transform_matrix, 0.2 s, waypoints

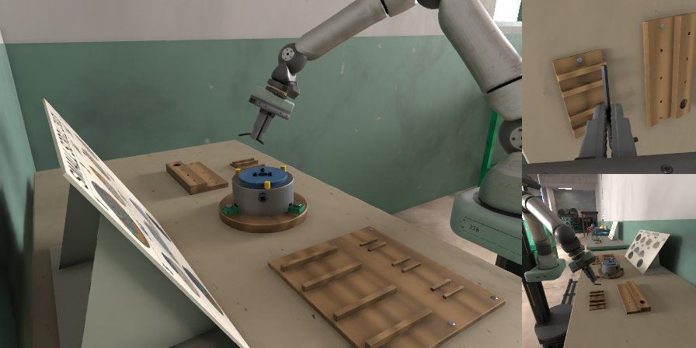R 429 -486 101, 45 -11 -89, 89 -5 45, 4. Camera 905 367 348, -47 -82 -35, -86 50 -2
matrix: 0.093 0.890 0.447 0.429 0.993 -0.048 -0.112 -0.486 -0.079 0.454 -0.887 0.101; gripper: 0.004

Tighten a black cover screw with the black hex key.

matrix: 0.362 0.853 0.375 0.438 0.932 -0.329 -0.151 -0.462 -0.005 0.405 -0.914 0.130; gripper: 0.000
